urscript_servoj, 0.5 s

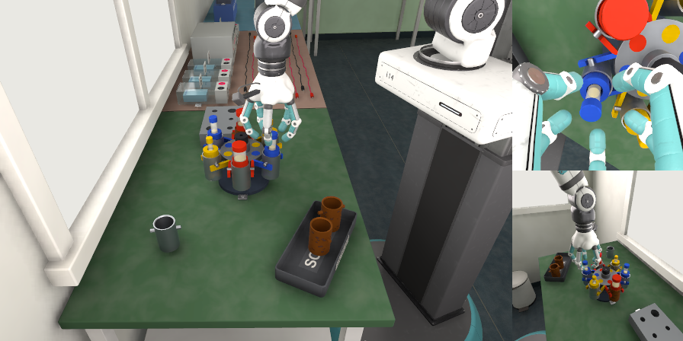R joints 16 19 131 0 29 105, 439 -105 172, 2 0 -100, -51 -86 -1, 58, tips 0 -37 147, 35 -12 146, 22 30 147, -22 30 146, -35 -11 147. Torso joints 765. Base. Camera 730 601 615, -27 -76 -59, -94 35 -3
servoj([0.2749, 0.3286, 2.2841, 0.0051, 0.5111, 1.8296])
rq_move(161)
set_thumb([0.000, -0.037, 0.147])
set_index([0.035, -0.012, 0.146])
set_middle([0.022, 0.030, 0.147])
set_ring([-0.022, 0.030, 0.146])
set_little([-0.035, -0.011, 0.147])
set_torso([0.765])
set_base([0.000, 0.000, 0.0000])

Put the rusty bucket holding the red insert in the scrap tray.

servoj([0.4472, 0.3253, 2.1393, -0.0009, 0.6716, 1.9335])
set_thumb([0.000, -0.037, 0.146])
set_middle([0.022, 0.031, 0.146])
